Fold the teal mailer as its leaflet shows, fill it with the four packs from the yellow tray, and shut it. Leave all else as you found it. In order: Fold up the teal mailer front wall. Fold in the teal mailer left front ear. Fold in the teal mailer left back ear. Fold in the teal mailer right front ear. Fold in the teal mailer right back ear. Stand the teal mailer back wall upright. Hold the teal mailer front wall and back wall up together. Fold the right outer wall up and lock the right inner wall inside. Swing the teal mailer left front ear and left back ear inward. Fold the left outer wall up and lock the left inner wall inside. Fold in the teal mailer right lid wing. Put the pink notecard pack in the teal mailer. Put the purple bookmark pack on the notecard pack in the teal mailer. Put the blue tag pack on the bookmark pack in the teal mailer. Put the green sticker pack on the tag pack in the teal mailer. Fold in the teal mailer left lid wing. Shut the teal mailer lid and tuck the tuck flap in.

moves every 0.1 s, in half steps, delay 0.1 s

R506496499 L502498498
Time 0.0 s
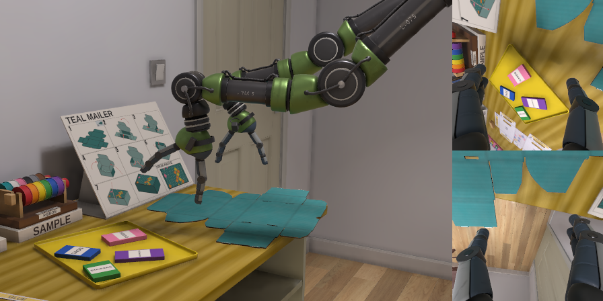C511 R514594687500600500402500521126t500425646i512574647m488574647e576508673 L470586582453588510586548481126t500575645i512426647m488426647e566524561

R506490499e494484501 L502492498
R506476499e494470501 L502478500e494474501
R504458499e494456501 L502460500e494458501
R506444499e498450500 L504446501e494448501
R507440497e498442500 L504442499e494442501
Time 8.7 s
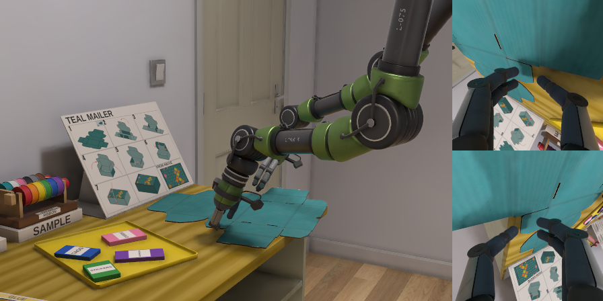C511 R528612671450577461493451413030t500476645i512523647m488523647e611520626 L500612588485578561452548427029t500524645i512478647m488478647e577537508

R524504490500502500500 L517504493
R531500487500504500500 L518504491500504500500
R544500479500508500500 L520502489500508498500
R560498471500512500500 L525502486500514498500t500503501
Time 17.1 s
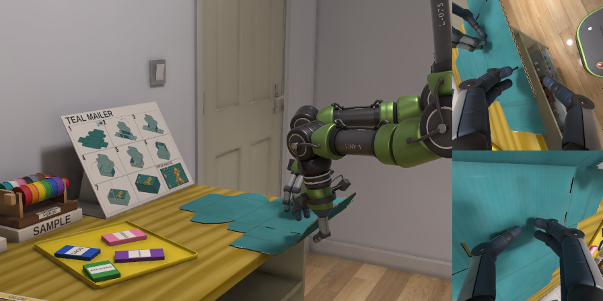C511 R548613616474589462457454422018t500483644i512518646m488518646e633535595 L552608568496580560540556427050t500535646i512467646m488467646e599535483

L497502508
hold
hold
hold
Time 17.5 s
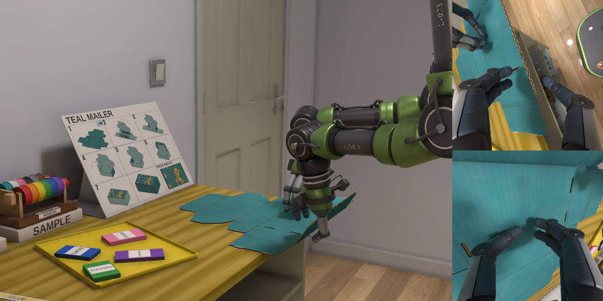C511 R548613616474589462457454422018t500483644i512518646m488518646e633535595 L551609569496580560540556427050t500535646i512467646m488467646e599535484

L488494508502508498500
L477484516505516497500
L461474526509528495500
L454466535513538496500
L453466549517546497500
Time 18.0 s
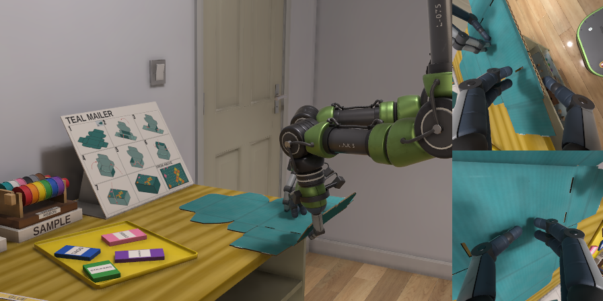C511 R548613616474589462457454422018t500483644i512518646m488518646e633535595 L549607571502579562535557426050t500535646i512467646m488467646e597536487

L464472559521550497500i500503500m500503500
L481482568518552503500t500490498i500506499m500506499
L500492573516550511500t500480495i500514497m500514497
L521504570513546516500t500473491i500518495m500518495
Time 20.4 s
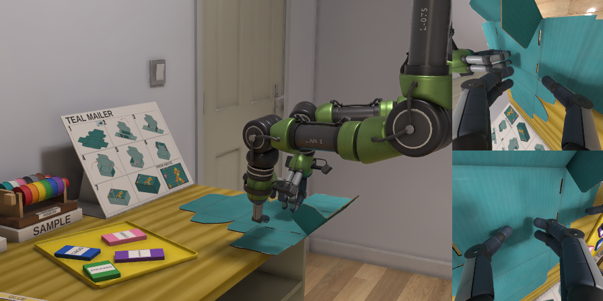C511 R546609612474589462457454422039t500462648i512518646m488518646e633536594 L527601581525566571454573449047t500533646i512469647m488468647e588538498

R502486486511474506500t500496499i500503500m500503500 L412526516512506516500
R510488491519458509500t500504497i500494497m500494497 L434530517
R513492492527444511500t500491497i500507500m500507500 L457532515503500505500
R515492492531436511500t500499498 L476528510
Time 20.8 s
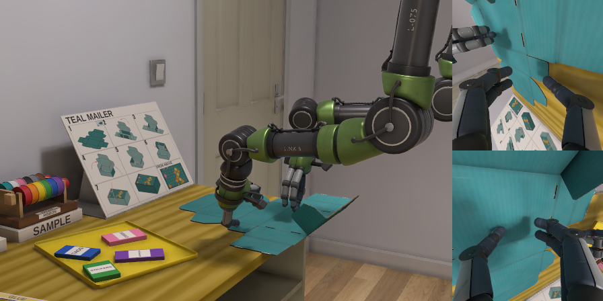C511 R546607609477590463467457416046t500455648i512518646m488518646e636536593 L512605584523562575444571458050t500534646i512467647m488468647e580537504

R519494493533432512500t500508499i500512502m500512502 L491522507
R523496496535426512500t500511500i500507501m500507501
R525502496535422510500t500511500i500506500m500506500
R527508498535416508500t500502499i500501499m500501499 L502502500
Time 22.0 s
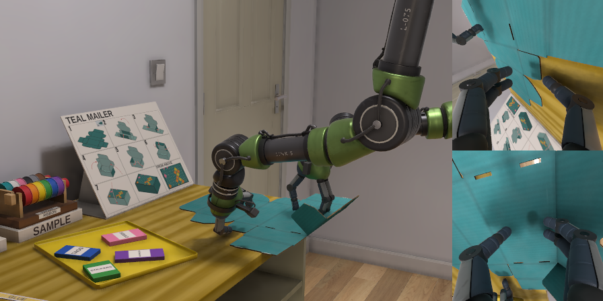C511 R557612611488599505581513443053t500464645i512534647m488534647e661537587 L508609585522562575444571458050t500534646i512467647m488468647e576537506

hold
R502504498505498507500
hold
Ri500501500m500502500
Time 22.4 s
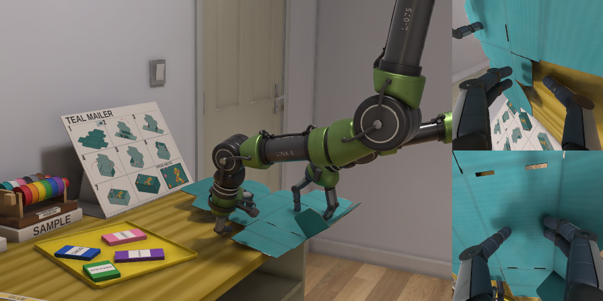C511 R558614611477596514582528450053t500464645i512534646m488534646e666536587 L509609585522562575444571458050t500534646i512467647m488468647e576537506

hold
hold
hold
Rm500502501
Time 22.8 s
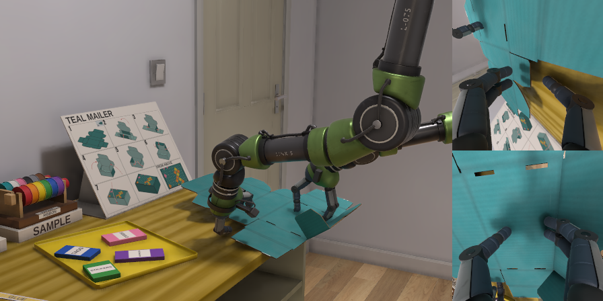C511 R558614611476596515582528450053t500464645i512535646m488534646e667536587 L508609585522562575444571458050t500534646i512467647m488468647e576537506

L503498496
L505498495
hold
hold
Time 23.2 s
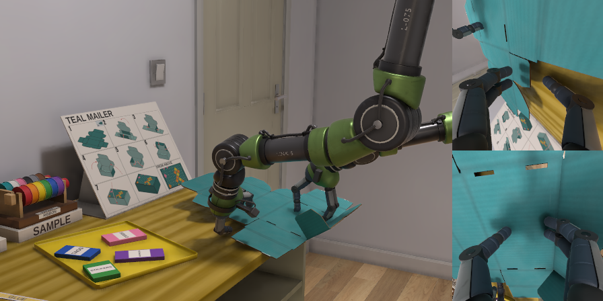C511 R558614611476596515582528450054t500464645i512535646m488534647e667536587 L509609585522562575444571458050t500534646i512467647m488468647e576537506

hold
Rm500503500
hold
L502498500
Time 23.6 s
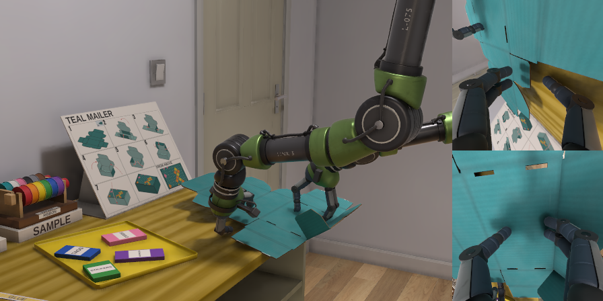C511 R558614611476596515582528450054t500464645i512535646m488534647e667536587 L509609585522562575444571458050t500534646i512467647m488468647e576537506

L509498508
L515498517
L524500528
L527498535
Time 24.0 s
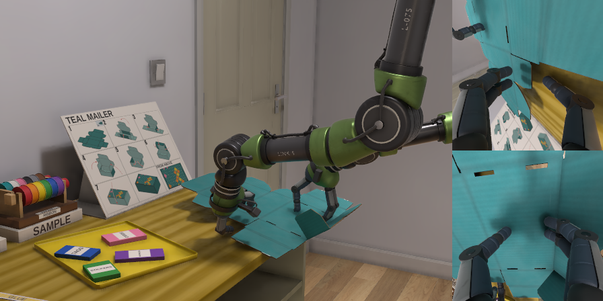C511 R558614611476596515582528450054t500464645i512535646m488535646e667536587 L510609586522562575444571458050t500534646i512467647m488468647e577537506

L524498537
L521498532
R500500500497500493500m500502501
R500502502490500486500 L509500510
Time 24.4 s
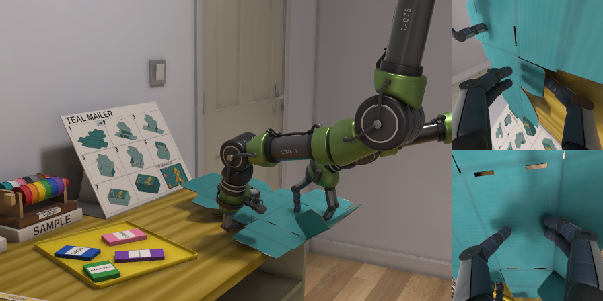C511 R558614611476596515582528450054t500464645i512535646m488535646e667536587 L513609591522562575444571458050t500534646i512467647m488468647e577537507

R496502501484500475500
R495502503479500468500
R492506501478498462500
R494510501476498462500
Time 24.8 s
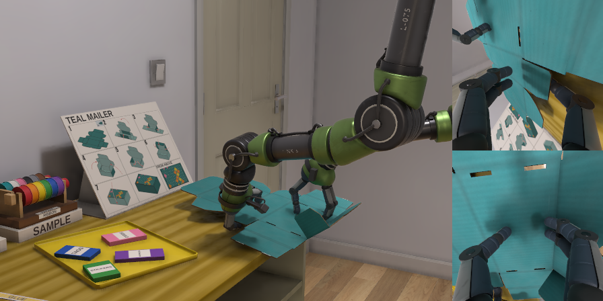C511 R557614611487599508584515448054t500464645i512535646m488536647e662537587 L514609592522562575444571458050t500534646i512467647m488468647e577537507

R496514499479498466500
R498518500482498473500t500499501 L500496500
R502518498489500482500 L502488502500500502500
Rm500498499 L507476507498498502500
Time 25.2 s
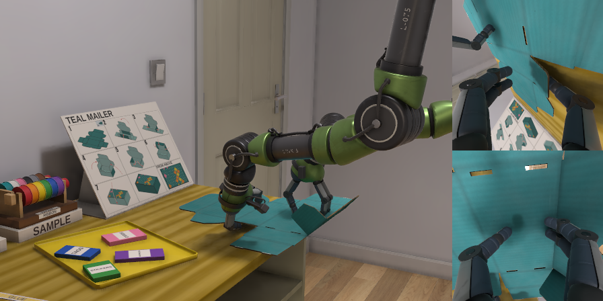C511 R556614612505600497586495449053t500466644i512535646m488537647e651537589 L514609593522562575444571458051t500535646i512467647m488468647e577537507

R507520493495500491500t500496502 L513464516t500498499
L522456526495498503500i500501500m500501500
Rt500495503 L530460537t500490498i500507499m500507499
Rt500494503 L536470549495500503500t500481496i500514497m500514497
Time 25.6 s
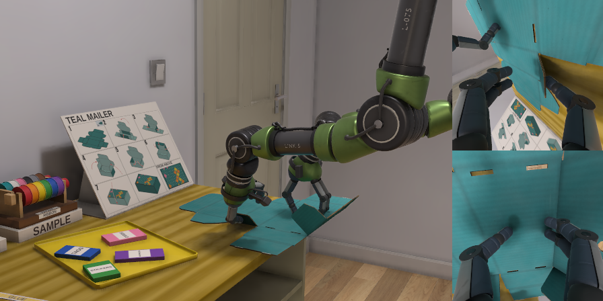C511 R556614612507600496585491448051t500467644i512535646m488535646e649537589 L516605595520563575443570456051t500535645i512467647m488468647e578537506

R509522493 L537490555t500472491i500520494m500520494
Rt500493502 L535508559496498501500t500479493i500515496
Rt500493502 L531528556t500509504i500494503m500494503
Rt500492502 L524540549498498502500t500519508
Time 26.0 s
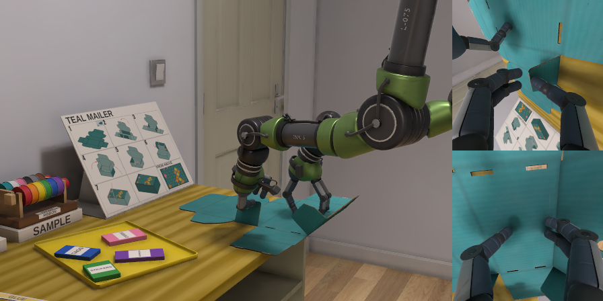C511 R556614612507600496585492448052t500466645i512535646m488535646e649537589 L522602603519565573443568454008t500511639i512485642m488486642e578537508

L518540536498500502500t500521507
L512536524498500502500t500514503
Rt500491502 Li500499500
hold
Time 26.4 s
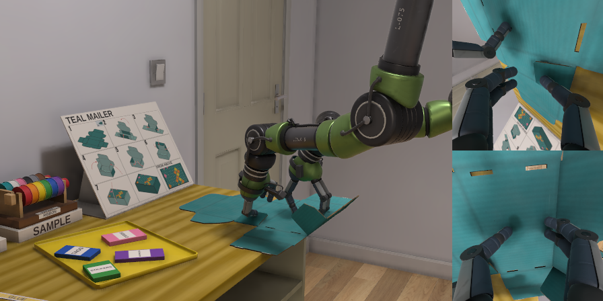C511 R556614612507600496585492448052t500466645i512535646m488535646e649537589 L525608610518567572442567453039t500531647i512475647m488475647e576536512

Lt500505501
Rt500491502 Lt500504501
Lt500503501
Lt500503501
L504510503t500502501
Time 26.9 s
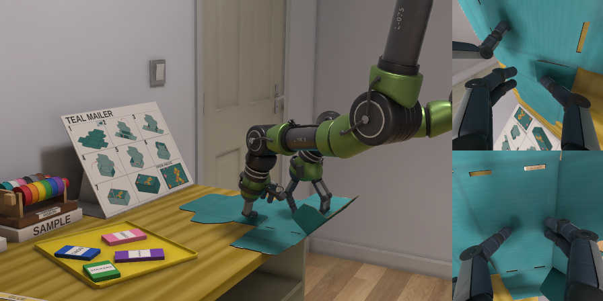C511 R556614612507600496585492448053t500465645i512535646m488535646e649537589 L525609610517567572442566452037t500529646i512475647m488475647e576536513

L504512503
L500504498498502498500t500502501
Rt500491502 L496488489494502497500i500499500m500499500
L492462476488504500500t500507500i500496500m500496500
L489434466483508503500t500503500i500499500m500499500
Rt500490502 L496418461478512509500t500507499i500495500m500495500
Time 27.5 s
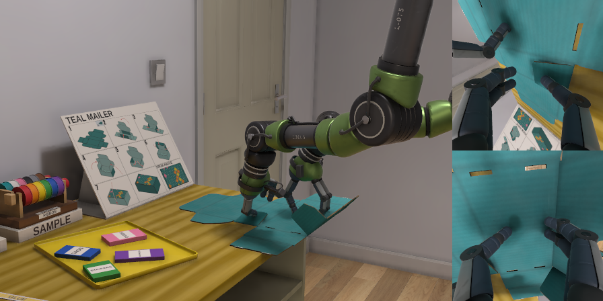C511 R556614612507600496585492448053t500465645i512535646m488535646e650537589 L524606608518570569441564451042t500532647i512473647m488473647e576536512

Rt500489502 L508420463475518514500t500504499
R505520495 L519436471477524518500t500501499i500496500m500496500
R505516497 L528460478480532523500i500497500m500497500
R505510497t500489502 L531482483484538526500t500501500i500496500m500496500
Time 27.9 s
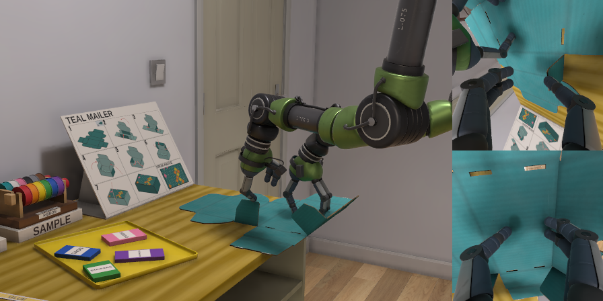C511 R556613612507600496585492448053t500464646i512535646m488535646e650537589 L526594602518580558431552450049t500535646i512469647m488469647e578537510

R505504497 L533496487486542526500t500499500i500498500m500498500
R503500496 L535502488485542528500t500501500
R500496498t500493501i500499500 L535506488485544528500i500499500m500499500
R502492502496508499500t500504499i500497500m500497500 L535506486485544528500
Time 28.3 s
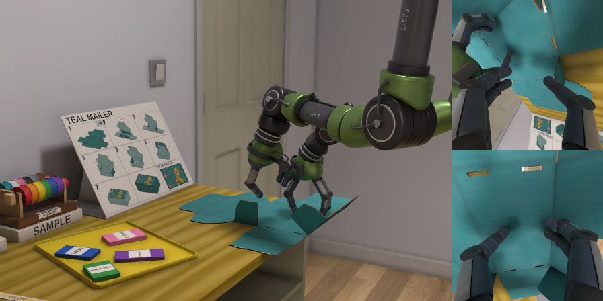C511 R557613611509599495585490449057t500461647i512535646m488535646e650538589 L531593600518587546415537463052t500535645i512467647m488467647e581537507

R505488509493524507500t500518495i500489498m500489498 L535506486485544528500
R509478520489548514500t500528492i500483496m500482496 L538510488486544526500i500499500m500499500
R516470527486570522500t500499500i500502501m500502501 L542512493486546526500
R522468538482586525500i500508502m500508502 L545518499484548524500
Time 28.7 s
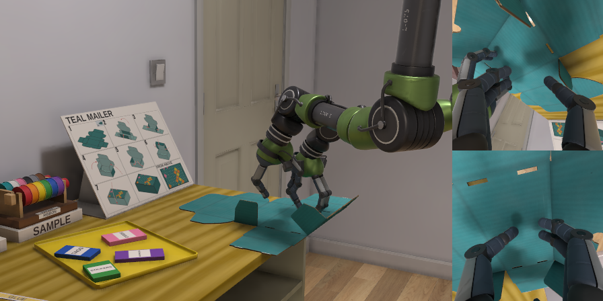C511 R557611613504599489577490437026t500480642i512523644m488523644e651538589 L536595597514593535404521483053t500536645i512466647m488466647e584537504

R527468545476594522500t500487503 L546524506480550521500
R534470552467596515500 L544526513479550519500
R539472559460596510500 L544528517479552519500
R546476564457596505500 L544530517479552517500
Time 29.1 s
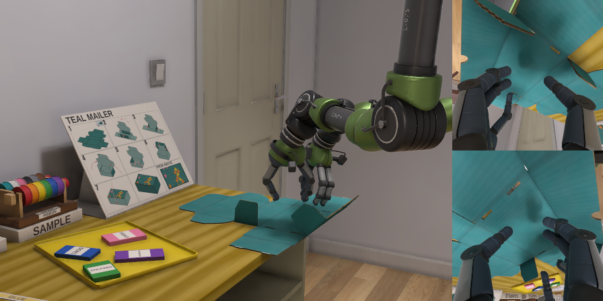C511 R561606620484596478537485408049t500466645i512533647m488533646e657537587 L544598598510597521401509509053t500536645i512465647m488465647e584537504

R550478565453596502500 L542536517479552515500
R557482562454596498500 L536544516480550511500
R562488555453594492500 L530554517478548509500
R569496550452594486500 L520556513481540505500
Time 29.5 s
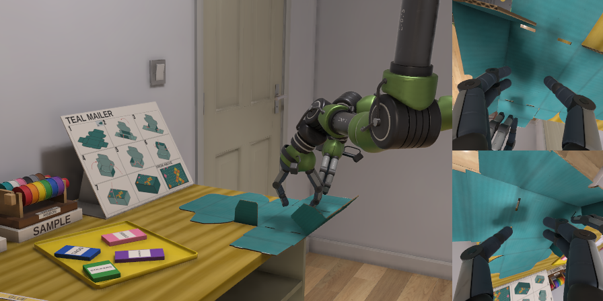C511 R569602630467588467487461409050t500466645i512533647m488533646e656537585 L550605601506600506407504536053t500536645i512465647m488465647e584537507

R575502547450592482500 L514552512484530499500
R579510537452592482500 L507544507488518496500
R581520524456592483500 L504538503491510492500
R579532501462592484500 L500530500495504493500
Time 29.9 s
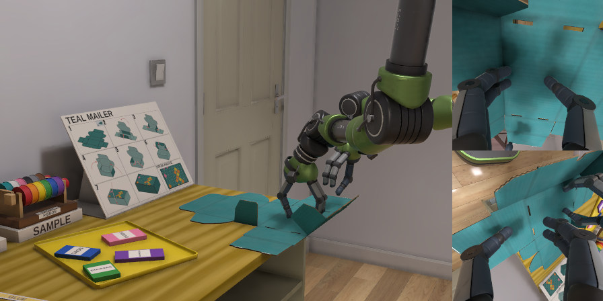C511 R580603638456582463443443441050t500466645i512533647m488533646e654537586 L552613603507600496414508550053t500536645i512465647m488465647e583536514

R572542480468588485500 L500522498497500493500
R547538463474574486500 L503524494497500493500
R514526454480556487500 Lt500503502
R487512455486536489500 L505522495t500504502
